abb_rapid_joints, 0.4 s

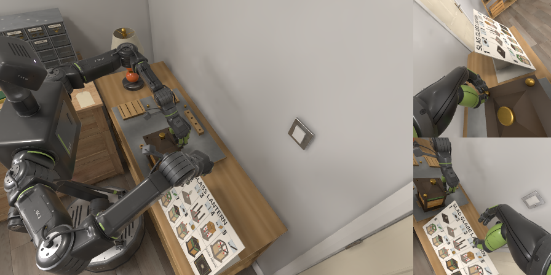R joints 121 55 -99 82 -61 74 159, 522 -262 433, 0 1 -100, 65 76 1, 41, tips 15 19 124, 24 75 126, 6 75 125, -10 41 66, -22 39 59. L joints 92 35 -97 100 81 -48 15, 505 31 213, 1 0 -100, -58 82 -1, 5, tips 15 -37 124, 24 -56 125, 7 -57 125, -10 -40 66, -21 -39 59. Torso joints 432. Base. Camera 443 -654 1130, 17 60 -78, 98 -17 8
T_ROB_R: MoveAbsJ [120.8,54.9,-98.7,82.3,-61.1,73.8,159.4], vmax, fine, tool0;
T_ROB_R: g_MoveTo 41.0;
T_ROB_R: Set_thumb [15.0,18.7,124.3];
T_ROB_R: Set_index [24.1,74.7,125.6];
T_ROB_R: Set_middle [6.2,74.8,125.1];
T_ROB_R: Set_ring [-9.8,40.7,65.5];
T_ROB_R: Set_little [-21.7,39.2,59.2];
T_ROB_L: MoveAbsJ [92.2,34.5,-96.8,100.1,81.1,-47.6,14.8], vmax, fine, tool0;
T_ROB_L: g_MoveTo 4.6;
T_ROB_L: Set_thumb [14.8,-37.0,124.4];
T_ROB_L: Set_index [23.6,-56.2,125.2];
T_ROB_L: Set_middle [6.5,-57.0,125.5];
T_ROB_L: Set_ring [-9.7,-40.0,66.1];
T_ROB_L: Set_little [-21.5,-38.9,59.3];
Set_torso [431.9];
Set_base [0.0,0.0,0.0];

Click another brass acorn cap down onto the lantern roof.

T_ROB_R: MoveAbsJ [120.7,54.6,-98.7,81.9,-61.0,73.8,159.2], vmax, fine, tool0;
T_ROB_R: g_MoveTo 41.4;
T_ROB_R: Set_thumb [14.5,18.9,124.3];
T_ROB_R: Set_index [24.2,75.4,125.6];
T_ROB_R: Set_ring [-9.8,40.7,65.6];
T_ROB_R: Set_little [-21.1,39.3,58.4];
T_ROB_L: MoveAbsJ [91.1,34.5,-97.2,99.8,80.1,-46.7,14.7], vmax, fine, tool0;
T_ROB_L: g_MoveTo 4.4;
T_ROB_L: Set_thumb [14.6,-36.7,124.4];
T_ROB_L: Set_index [23.7,-56.0,125.2];
T_ROB_L: Set_middle [6.6,-55.6,124.7];
T_ROB_L: Set_ring [-9.7,-40.0,66.2];
T_ROB_L: Set_little [-21.3,-38.9,59.3];
